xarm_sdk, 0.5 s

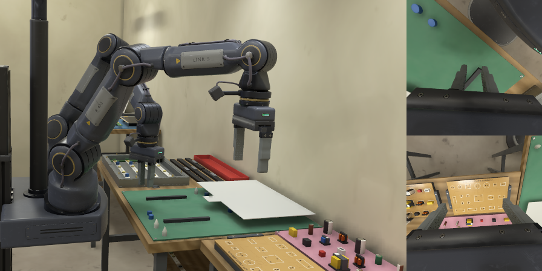R 387 -619 258, 0 0 -100, 0 100 0, 110. L 296 -72 70, 0 0 -100, -53 85 0, 28. Base. Camera -70 -1522 465, 35 92 -15, 94 -35 6
right.set_servo_cartesian([386.7, -618.8, 257.6, 180.0, -0.1, 179.9])
right.set_gripper_position(850)
left.set_servo_cartesian([296.1, -71.9, 69.5, 179.7, 0.1, -148.2])
left.set_gripper_position(216)
base.move(0.0, 0.0, 0.0)

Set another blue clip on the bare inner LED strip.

right.set_servo_cartesian([386.7, -618.6, 257.7, 180.0, 0.0, 179.9])
left.set_servo_cartesian([282.6, -181.0, 55.5, 180.0, 0.2, -141.2])
